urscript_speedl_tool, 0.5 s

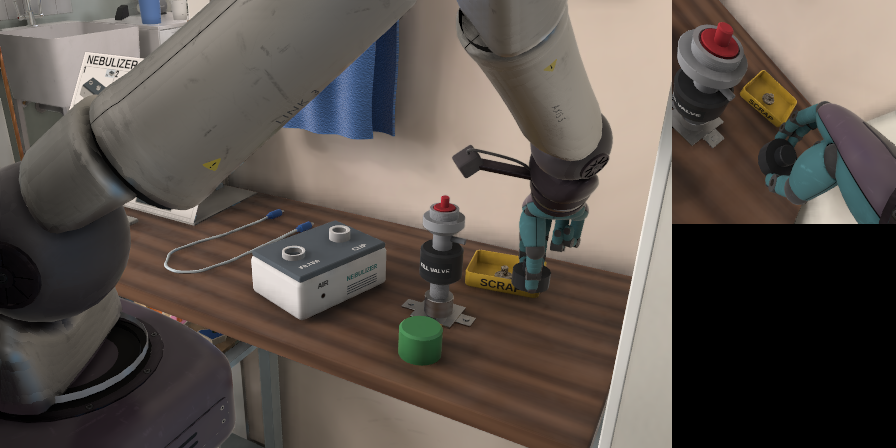R 247 394 730, 0 100 0, 28 0 96, 38, tips 15 19 124, 24 72 125, 6 72 125, -9 41 59, -21 40 53. Base. Camera 489, 0 41 91, 100 1 0

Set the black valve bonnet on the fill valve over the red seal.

speedl(in_tool([0.081, 0.016, -0.153, 0.00, -0.01, -0.82]), a=5)
rq_move(194)
set_thumb([0.000, 0.000, 0.000])
set_index([0.000, 0.000, 0.000])
set_middle([0.000, 0.000, 0.000])
set_ring([-0.001, 0.002, -0.002])
set_little([-0.001, 0.002, -0.005])
set_base([0.000, 0.000, 0.000])
